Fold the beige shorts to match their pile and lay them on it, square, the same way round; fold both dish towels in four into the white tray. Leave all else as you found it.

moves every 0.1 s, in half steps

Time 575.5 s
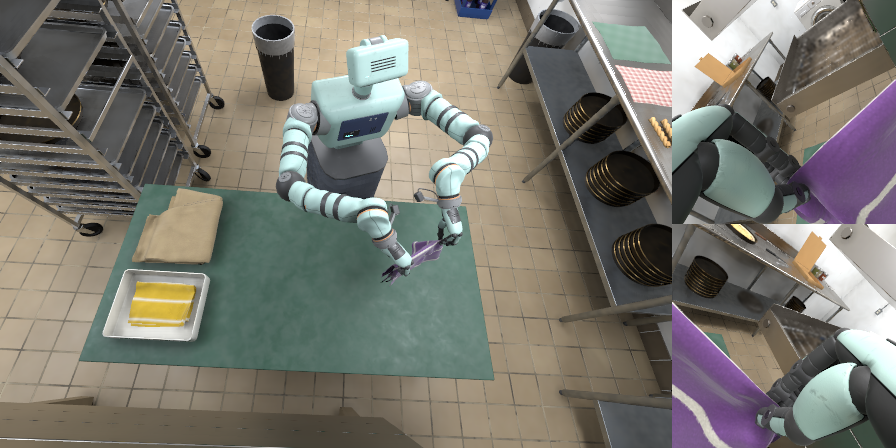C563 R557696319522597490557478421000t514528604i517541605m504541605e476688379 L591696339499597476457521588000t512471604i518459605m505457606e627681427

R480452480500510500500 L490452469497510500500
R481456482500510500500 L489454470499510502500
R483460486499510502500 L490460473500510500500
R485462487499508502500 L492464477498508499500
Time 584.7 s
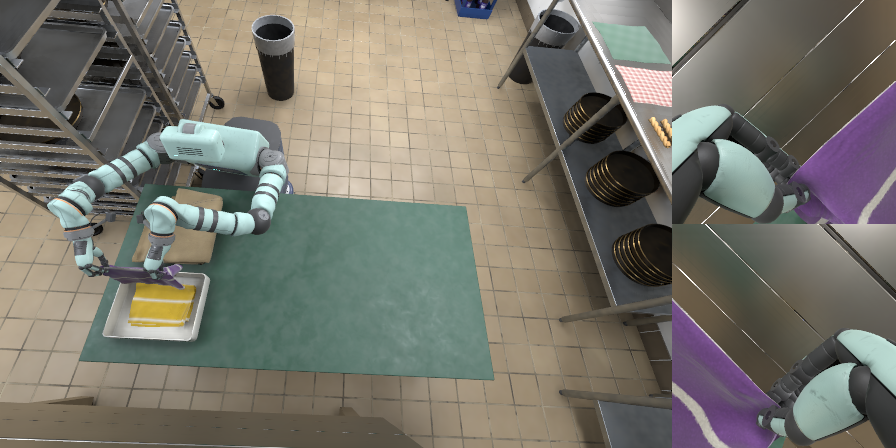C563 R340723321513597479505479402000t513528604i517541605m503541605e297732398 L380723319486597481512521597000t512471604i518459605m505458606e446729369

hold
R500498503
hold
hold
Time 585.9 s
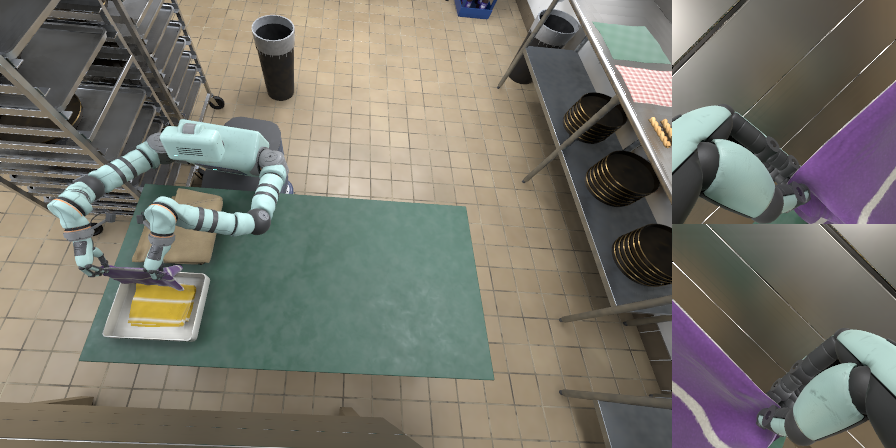C563 R340723321513597480505479402000t513528604i517541605m503541605e297732398 L380723319486597481512521597000t512471604i518459605m505458606e446730369

hold
hold
hold
hold
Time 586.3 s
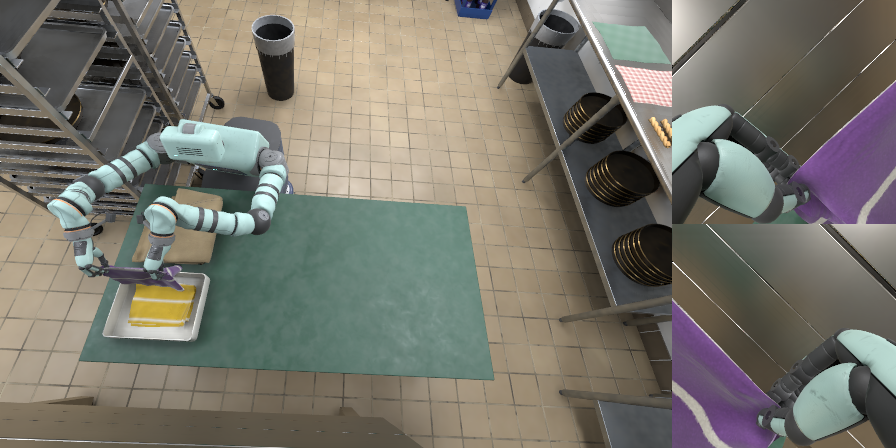C563 R340724321513597480505479402000t513528604i517541605m503541605e297732398 L380723319486597481512521597000t512471604i518459605m505458606e446730369

hold
hold
hold
hold
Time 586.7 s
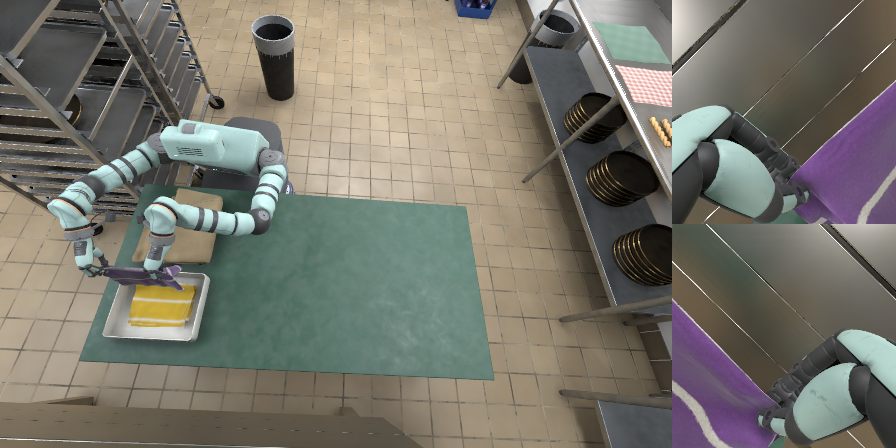C563 R340724321513597480505479402000t513528604i517541605m503541605e297732398 L380723319486597481512521597000t512471604i518459605m505458606e446730369

hold
hold
hold
hold
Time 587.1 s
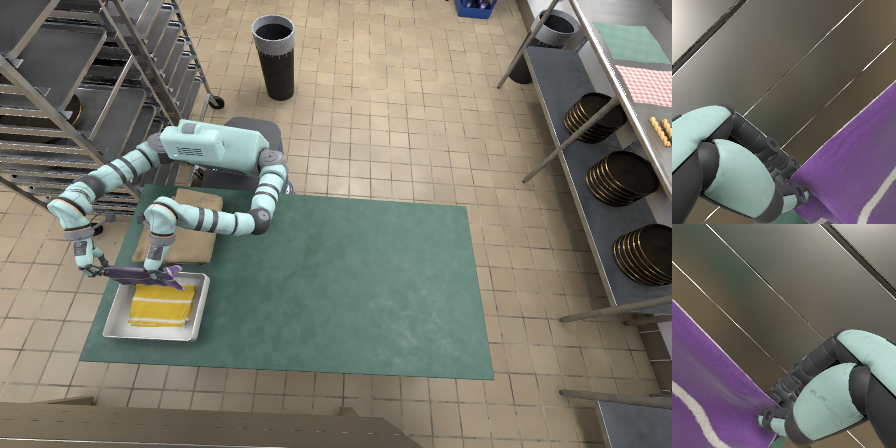C563 R340724321513597480505479402000t513528604i517541605m503541605e297732398 L380723319486597481512521597000t512471604i518459605m505458606e446730369

hold
hold
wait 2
R504502505503500500500 L504502505503500500500
R504508508506500499500 L506508509506500499500
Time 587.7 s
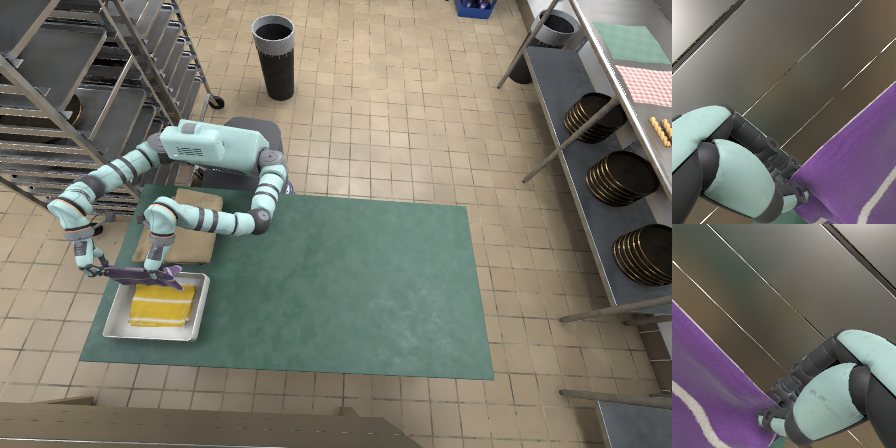C563 R340724321513597480505480402000t513528604i517541605m503541605e297732398 L380724320486597482512520597000t512471604i518459605m505458606e446730369

R506512509507500500500 L507512510507500500500
R506512509507500500500 L506512509507500500500
R506512509507500500500 L506514509507500500500
R503514510509500501500 L506516509507500500500
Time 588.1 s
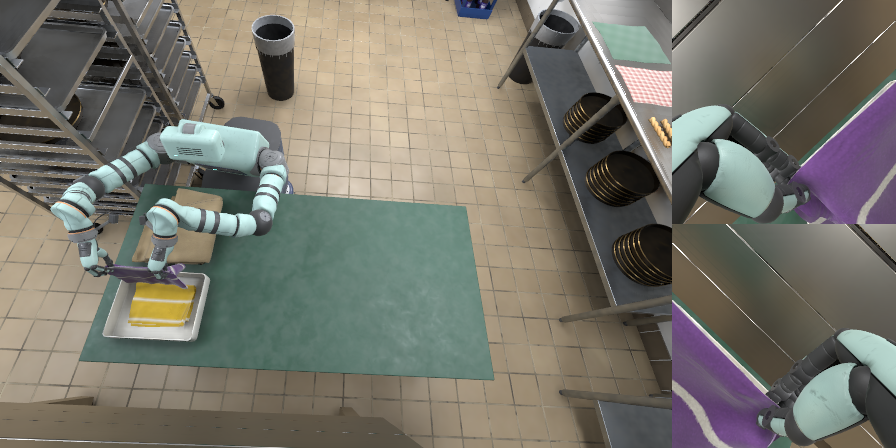C563 R341727323513598486505485401000t513528604i517541605m503541605e297733398 L381727321486598487512515598000t512471604i518459605m505458606e448731369

R504514508510500500500 L506516509508500499500
R504514508508500499500 L506516509508500499500
R504516508510498500500 L504516508508500499500
R504518505510498500500 L503518507510500500500
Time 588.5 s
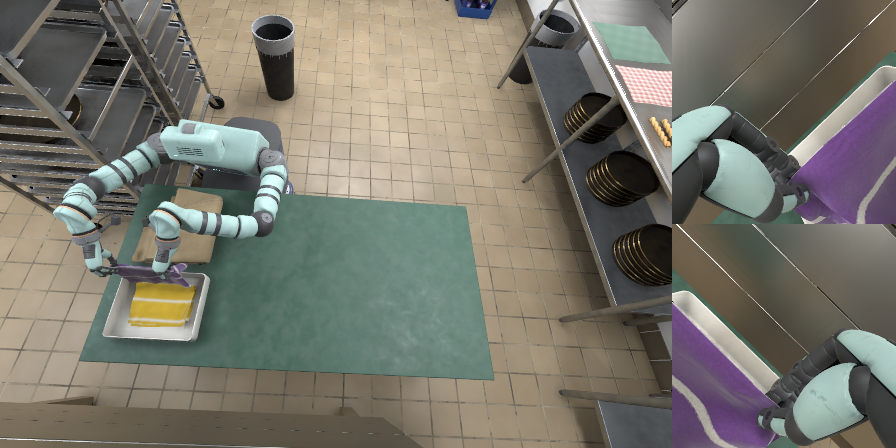C563 R342732324513599493506492400000t513528604i517541605m503541605e297733397 L381732323487599493512509599000t512471604i518459605m505458606e449732368

R502520504509500501500 L504520505510500500500
R502522504509500501500 L504522505508500499500
R502522504508500499500 L502524504508500499500
R500524503508500499500 L500526503510500500500
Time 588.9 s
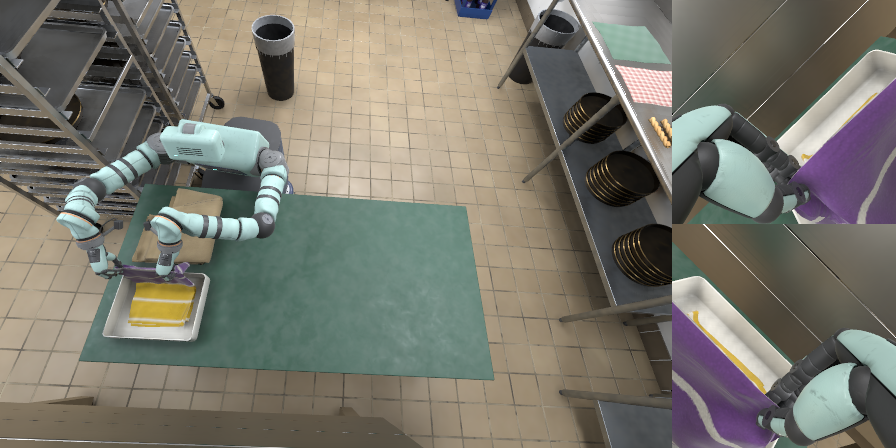C563 R342737324513599500506499400000t513528604i517541605m503541605e297735397 L382737323488599500512502599000t512471604i518459605m505458606e449734368

R500524503509500501500 L500524503510500500500
R500522503509500501500 L503522502508500499500
R501518498509500501500 L503518500508500499500
R502514494507500500500 L502514494507500500500
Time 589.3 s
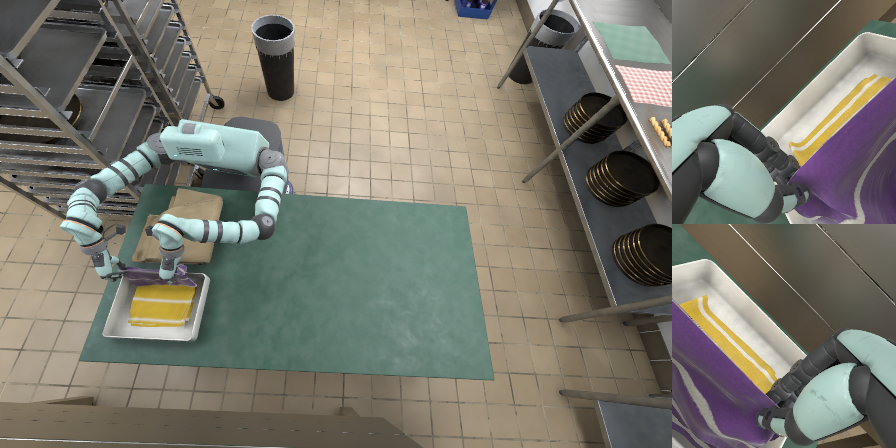C563 R342743324512599507506506400000t513528604i517541605m503541605e297736396 L382743323489599507512494599000t512471604i518459605m505458606e449736367

R500510486506500499500 L500512486506500499500
R499510477504500501500 L502510477506500499500
R499510470506500502500 L501508471506500499500
R502508470 L499508470504500501500
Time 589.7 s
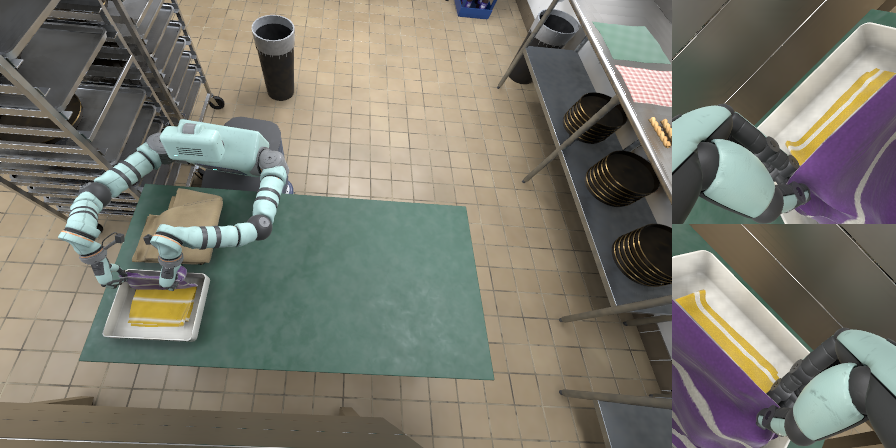C563 R342746319512599512506511401000t513528604i517541605m503541605e302737393 L381746318489599512512489599000t512471604i518459605m505458606e446738367

R501510471502500501500 L501508471
R500510476 L501510474500500500500
R501512478 L502512477
R500514480 L500514480497500500500
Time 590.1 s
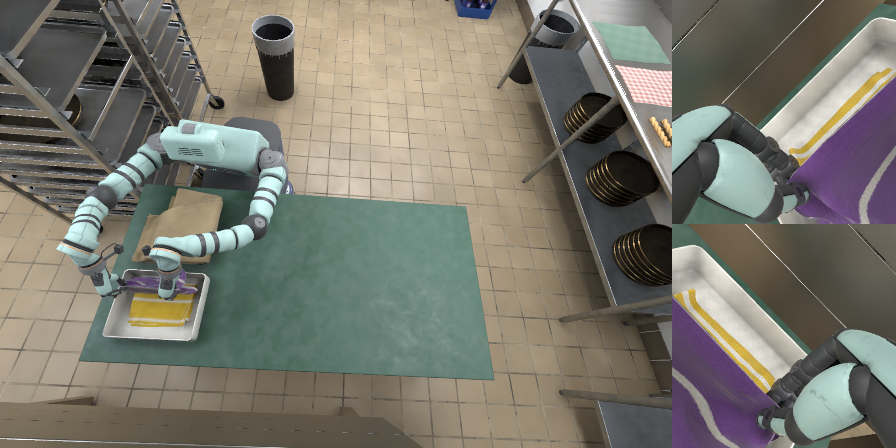C563 R342749313512598513506512401000t513528604i517541605m503541605e308737390 L381749311489598514512488598000t512471604i518459605m505458606e442738368

R500514480497502500500 L501514481
R500514480496500499500 L501514481494500501500
R500514480496500499500 L501516481
R501516481 L501516481497500500500
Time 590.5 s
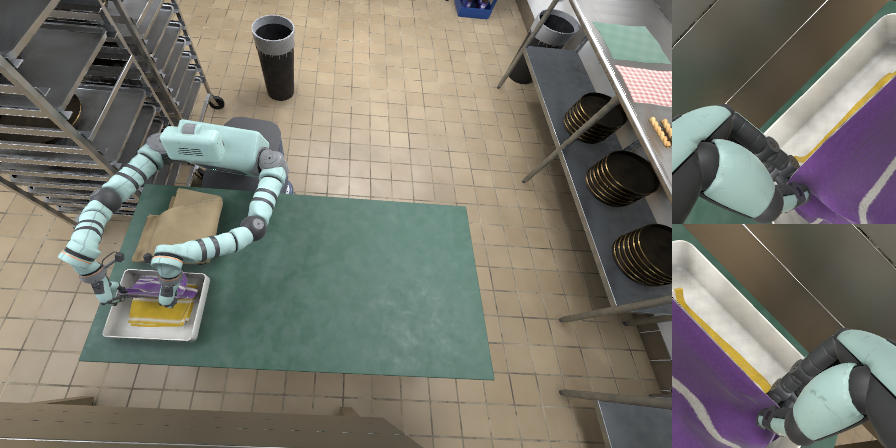C563 R341753307512599511506510401000t513528604i517541605m503541605e311739389 L381753306489599511512490599000t512471604i518459605m505458606e441740368

R500516483496500499500 L503516482497500500500
R499516484494500501500 L502516484494500501500
R500516486 L500516486
R500516486496500499500 L502516484497500500500
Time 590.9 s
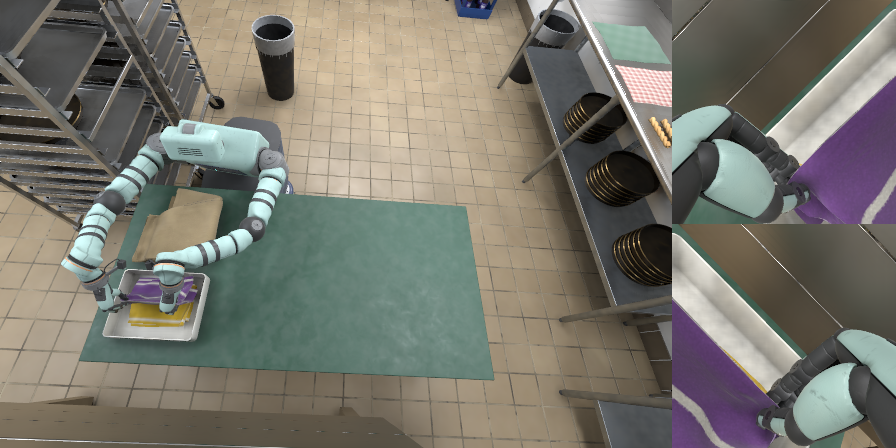C563 R341757303512599509506508401000t513528604i517541605m503541605e314740388 L381757302489599509512493599000t512471604i518459605m505458606e440742368

R500516486 L503516485496500502500
R499516487496500499500 L501516488494500501500
R501514488494500501500 L502516487
R501514488 L502514487497500500500
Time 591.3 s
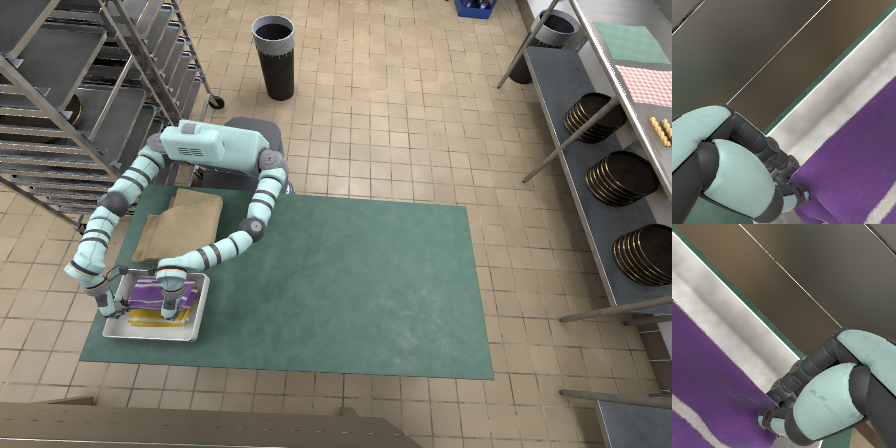C563 R341762299512599506506505400000t513528604i517541605m503541605e316742387 L381762297488599506512495599000t512471604i518459605m505458606e438744368

R500514490496500499500 L501514488494500501500
R500514490496500499500 L503514490
R500514490496500499500 L501512491494500501500
R501512491494500501500 L501512491494500501500
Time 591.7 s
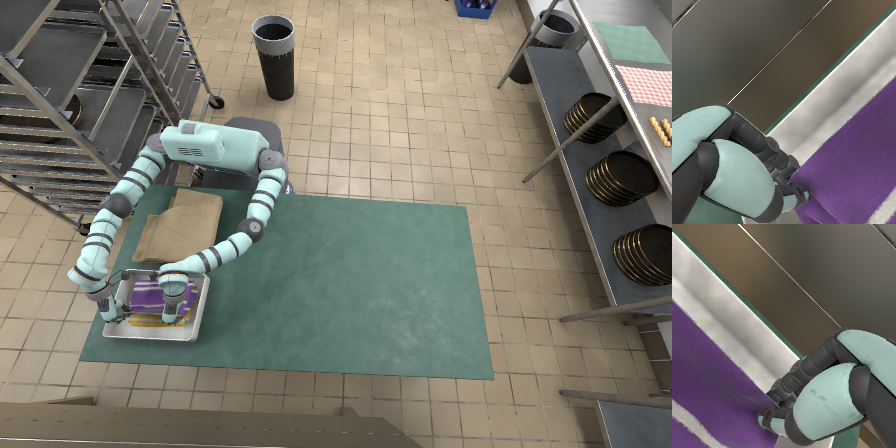C563 R341765295513599503506502400000t513528604i517541605m503541605e318743386 L381765294488599503512499599000t512471604i518459605m505458606e438746368

R500512493494500501500 L501514491494500501500
R499512494496500499500 L500512493
R501512496496500499500 L502512494497500500500
R501510496496500499500 L502510494496500502500
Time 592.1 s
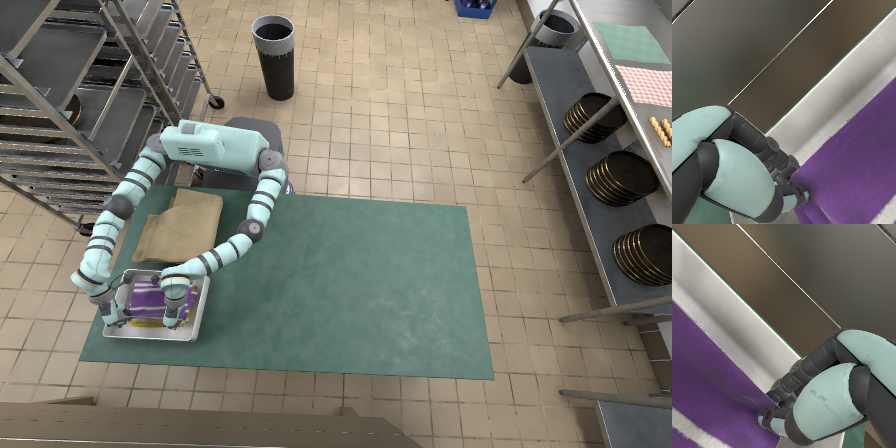C563 R341769292513599500506499400000t513528604i517541605m503541605e319745386 L381769291488599500512501599000t512471604i518459605m505458606e437747368

R501510496496502499500 L502510494496500502500
R501508496 L503508495496500499500
R500504500497500500500
L502498504
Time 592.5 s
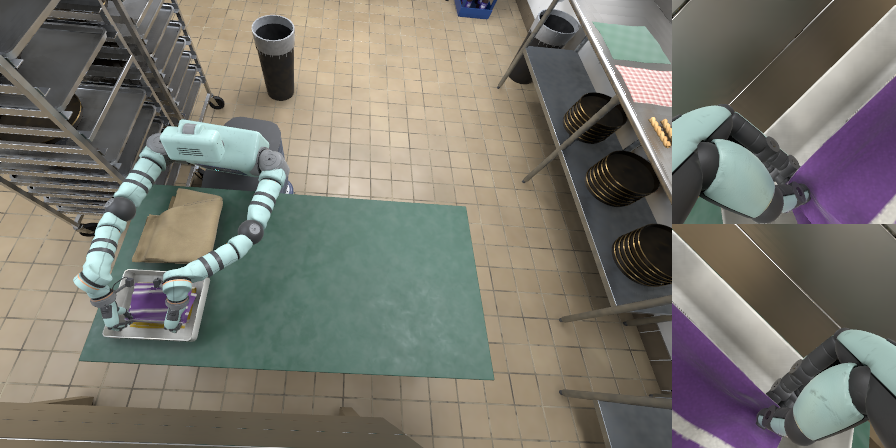C563 R341771290513599498505497400000t513528604i517541605m503541605e320746385 L381771289488599498512504599000t512471604i518459605m505458606e437748367

hold
hold
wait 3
R501496508
hold
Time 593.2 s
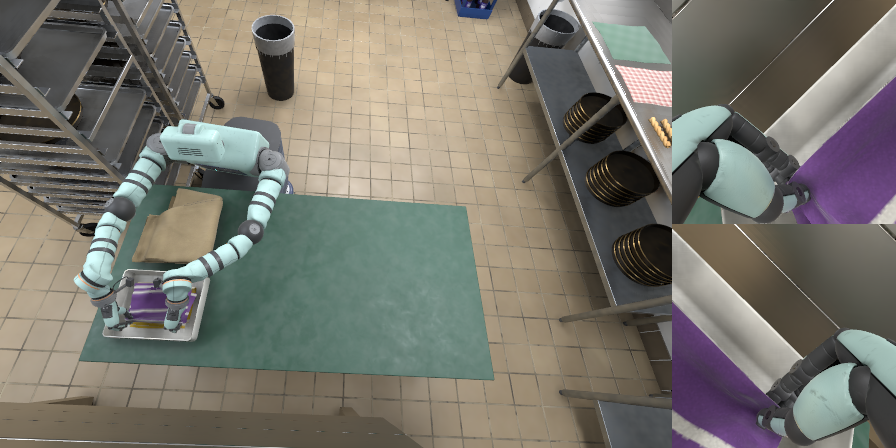C563 R341771290513599497506496400000t513528604i517541605m503541605e319746385 L381771289488599497512504599000t512471604i518459605m505458606e437748368

hold
hold
Rt502518494i500490496m501496498 Lt502484494i498512494m499507496
Rt501509497i501500499m500504500 Lt501493497i499500499m499498498
Rt500498500i501512501m500512501 Lt501503500i500489500m499489500
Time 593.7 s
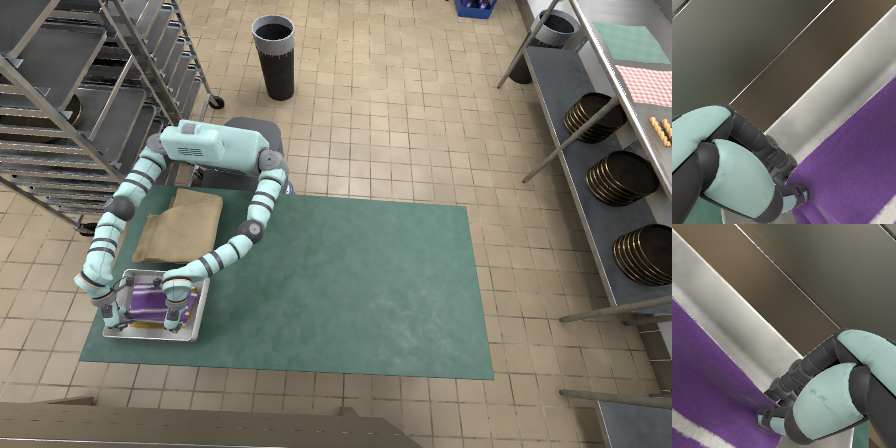C563 R341771290513599497506496400002t513529604i518542605m504543605e319747385 L381771289488599497512504599001t512470603i517457605m503456605e437748368

Rt499494500i500515500m500514500 Lt501508501i501485500m500486499
Rt499491500i499515499m500514500 Lt501510502i500485500m500487500
Rt500493500i500508499m500507500 Lt500506501i500491500m500493500
Rt500497500i500503500m500502500 Li500497500m500498500
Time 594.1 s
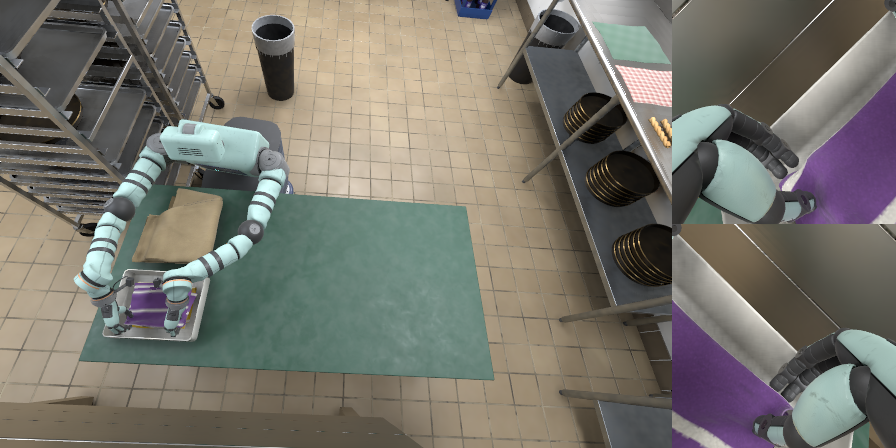C563 R341771290513599497506496400023t513522604i518557605m504558605e319747385 L381771289488599497512504599023t513478605i518443605m503442605e437748367

hold
Li500501500
hold
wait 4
R500488507 L501488506499500502500
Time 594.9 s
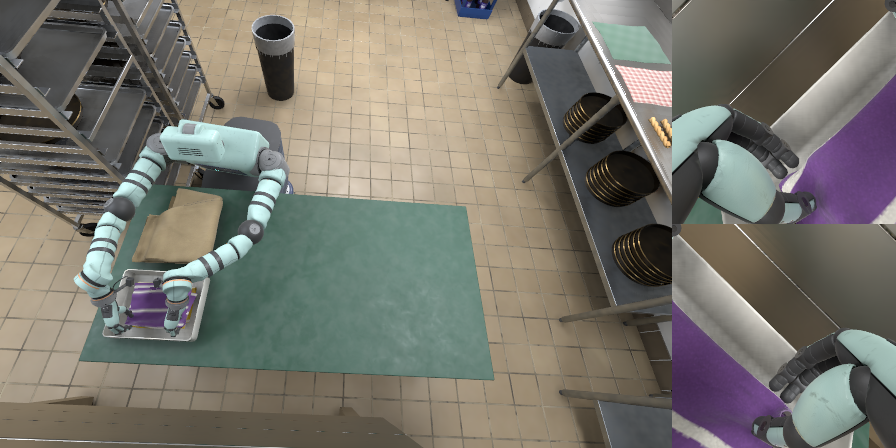C563 R341771290513599497506496400023t513522604i518557605m504557605e319747385 L380771289488599497512504599022t513478604i518444605m503443605e437748367

R501470508496500499500 L503472507496500502500
R502458511493500500500 L504458508494500501500
R501452513493500500500 L502452511494500501500
R501454513493500500500 L502452511494498501500
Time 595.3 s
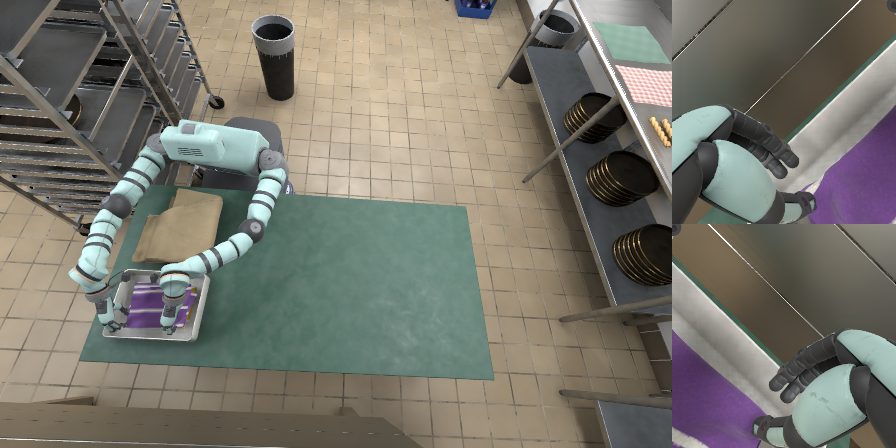C563 R341764291513599493505493400023t513522604i518557605m504557605e317744386 L381764290487599494512508599022t513478604i518444605m503443605e438746367

R501456513 L502456511
R502458514502500501500 L502458514502500501500
R502458518504500501500 L503460520504500501500
R504458525507500500500 L504460525506500499500
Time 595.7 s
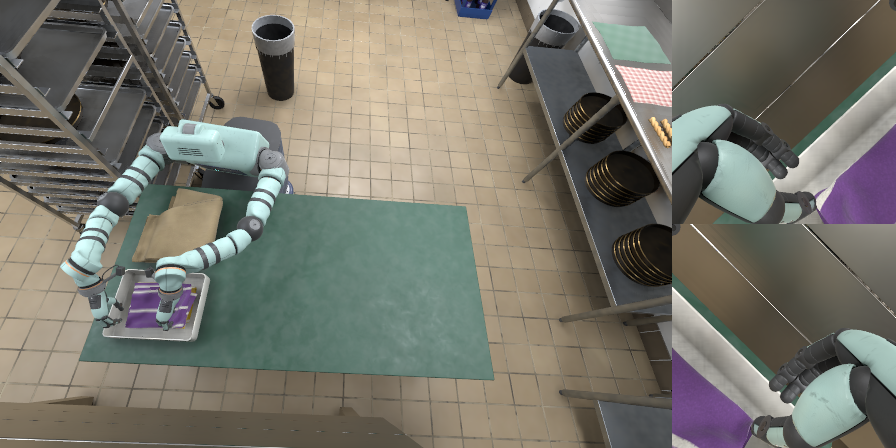C563 R341754294512599494506493400023t513522604i518557605m504557605e316740387 L381754293486599495511507599022t513478604i518444605m503443605e438741368

R502460531510500500500 L504458530508500499500
R501460537509500501500 L504458535508500499500
R500460542507500500500 L504460540508500499500
R502460546507500500500 L505462545508500499500
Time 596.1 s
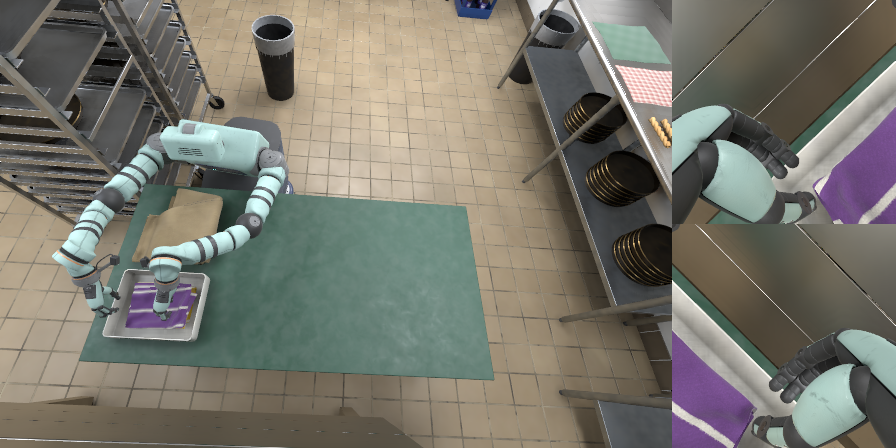C563 R341747301512599499505499400023t513522604i518557605m504557605e315736388 L381747299487599500511501599022t513478604i518444605m503443605e438737369

R503464551510500500500 L506464551508500499500
R502468556510500500500 L505468555508500499500e512486501
R501470557509498501500 L505470558510500500500
R503472558507498500500e472488515 L507472559510500500500
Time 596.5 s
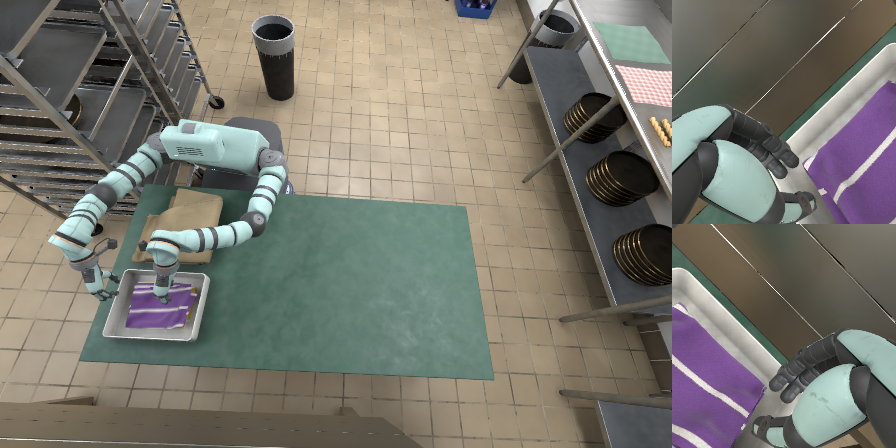C563 R341740312512599506506505400023t513522604i518557605m504557605e309734391 L382740310488599506511495599022t513478604i518444605m503443605e442734369

R503476561508500499500 L509476560508500499500
R501480560510500500500 L506480561508500499500
R501484560509500501500 L506484561508500499500
R503486558507500500500 L506486561507500500500
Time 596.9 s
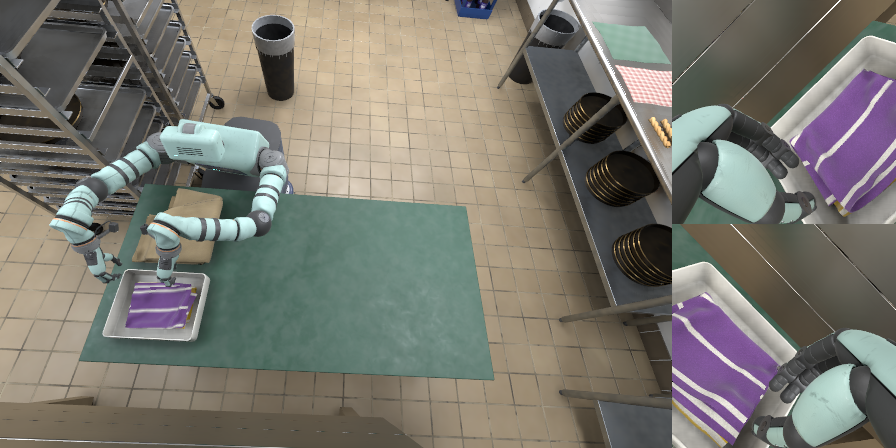C563 R341736326511599511506511401023t513522604i518557605m504557605e301731395 L383736325489599512511489599022t513478604i518444605m503443605e446732369

R503488558507500500500 L507488559507500500500
R502492546506500499500 L506492543
L502494521
L501496506503502500500
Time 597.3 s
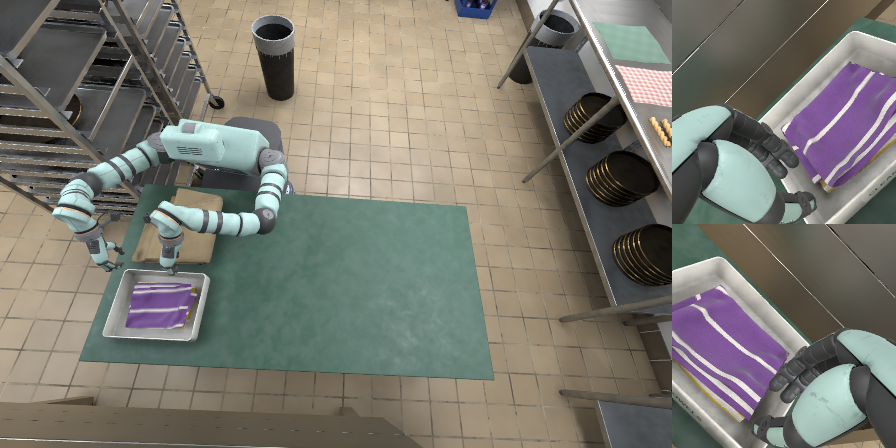C563 R341735334511598514505513401023t513522604i518557605m504557605e296730399 L384734332489598514511487599022t513478604i518444605m503443605e451729369

R502498501 L502498501
hold
R504488505 L501490506
R503476507e507478505 L501478508e505470511
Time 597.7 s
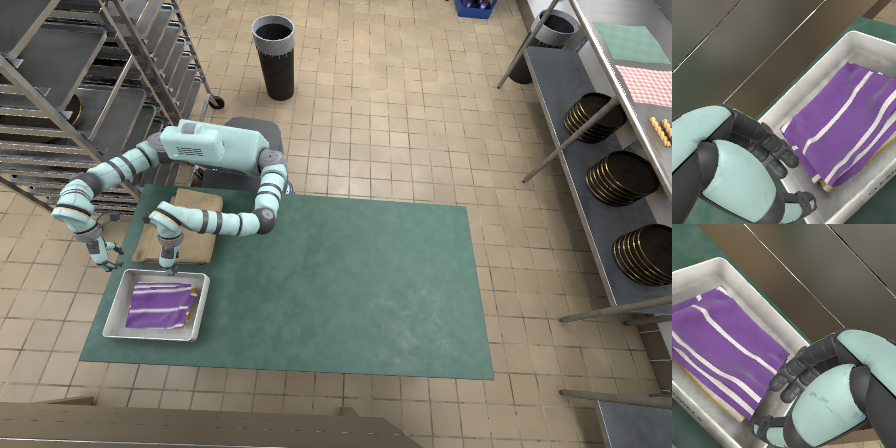C563 R341734334512598514506514401023t513522604i518557605m504557605e296729399 L384734332489598515512486598022t513478604i518444605m503443605e450728369

R501462508e507456515 L503464510497500500500e512444521
R503448510497500500500e510444520 L505448511e509434526
R504444508e516440516 L503444510e500434527
R502446504e518446513 L500446503e494440525
